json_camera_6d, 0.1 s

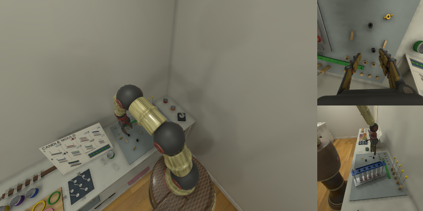R -292 237 1023, 1 65 76, -58 62 -53, 60. Base. Camera 1057, 0 -65 -76
{"arm": {"position": [-0.292, 0.237, 1.023], "rotation": [0.817, 0.433, -0.382, -0.577, 0.622, -0.529], "gripper": 0.060}, "base": [0.000, 0.000, 0.000]}

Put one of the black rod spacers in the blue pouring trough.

{"arm": {"position": [-0.308, 0.264, 1.045], "rotation": [0.817, 0.437, -0.375, -0.576, 0.618, -0.534], "gripper": 0.060}, "base": [0.000, 0.000, 0.000]}
